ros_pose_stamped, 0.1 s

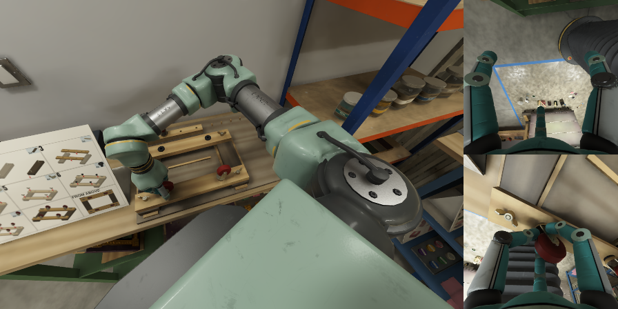R 422 -48 86, 0 0 -100, -45 -89 0, 18, tips 0 -10 143, 20 6 146, -18 8 146. L 346 397 281, 0 0 -100, 0 -100 0, 142, tips 0 82 147, 71 -41 147, -71 -41 147. Base. Head -42 52. Camera 80 -49 604, 45 -42 -79, -68 -74 0
right_pose: {position: {x: 0.4216, y: -0.0484, z: 0.0858}, orientation: {x: 0.973, y: -0.231, z: 0.001, w: 0.002}}
right_gripper: {position: 0.0180}
right_thumb: {thumb_x: 0.0000, thumb_y: -0.0103, thumb_z: 0.1427}
right_index: {index_x: 0.0197, index_y: 0.0063, index_z: 0.1456}
right_middle: {middle_x: -0.0183, middle_y: 0.0082, middle_z: 0.1459}
left_pose: {position: {x: 0.3463, y: 0.3966, z: 0.2813}, orientation: {x: 1.000, y: 0.000, z: -0.001, w: 0.001}}
left_gripper: {position: 0.1421}
left_thumb: {thumb_x: 0.0000, thumb_y: 0.0820, thumb_z: 0.1466}
left_index: {index_x: 0.0711, index_y: -0.0411, index_z: 0.1465}
left_middle: {middle_x: -0.0711, middle_y: -0.0410, middle_z: 0.1465}
base: {forward: 0.0000, left: 0.0000, turn_left: 0.000}
head: {pan: -0.741, tilt: 0.908}

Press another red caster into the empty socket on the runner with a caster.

right_pose: {position: {x: 0.4226, y: -0.0475, z: 0.0862}, orientation: {x: 0.973, y: -0.230, z: 0.002, w: 0.001}}
right_gripper: {position: 0.0223}
right_thumb: {thumb_x: 0.0000, thumb_y: -0.0133, thumb_z: 0.1426}
right_index: {index_x: 0.0222, index_y: 0.0078, index_z: 0.1455}
right_middle: {middle_x: -0.0208, middle_y: 0.0097, middle_z: 0.1459}
left_pose: {position: {x: 0.3466, y: 0.3967, z: 0.2810}, orientation: {x: 1.000, y: 0.000, z: -0.001, w: 0.000}}
base: {forward: 0.0000, left: -0.0001, turn_left: 0.000}
